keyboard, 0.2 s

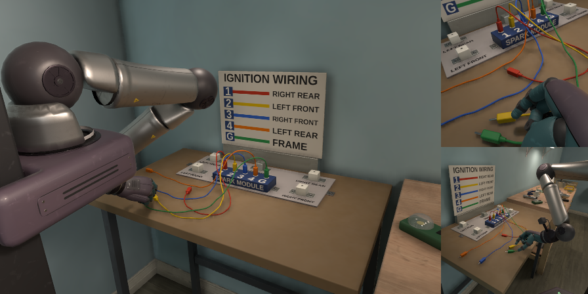R -267 464 923, -13 72 68, 99 4 15, 25, tips 15 19 124, 15 75 125, 7 43 74, -10 40 66, -21 39 59. Base. Camera 503, -2 33 94, 100 5 0

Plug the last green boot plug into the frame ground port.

> a2 f4 w5 x16 thumb 2 11 -3 index 2 -11 -3 middle 0 0 -1 ring 0 0 -1
